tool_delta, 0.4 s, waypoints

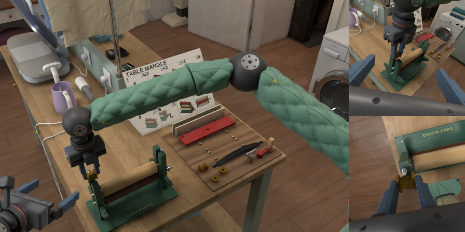R -277 801 731, 0 100 0, 84 0 54, 31. L -311 667 550, 31 37 88, 94 0 -33, 110. Base. Camera 1032, -1 62 79, 100 1 0

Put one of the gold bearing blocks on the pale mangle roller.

R501500520500500500490 L500500499500500500500 B500501500
